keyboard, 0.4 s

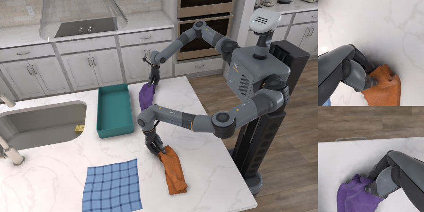R -109 868 1236, -40 64 -66, 33 77 55, 2, tips 15 33 124, 24 50 125, 6 52 125, -13 48 121. L -24 873 638, 57 64 -51, 47 -77 -43, 5, tips 15 -34 124, 24 -56 125, 6 -55 126, -13 -50 122. Base. Camera 899, -3 66 75, 100 5 0

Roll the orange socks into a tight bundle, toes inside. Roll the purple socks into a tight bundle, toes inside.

R> d1 r4 w1 z41 thumb -5 -56 16 index 5 50 12 middle 0 42 8 ring -2 29 1 L> r3 z37 thumb -5 58 17 index 4 -41 9 middle 0 -40 6 ring -3 -33 1
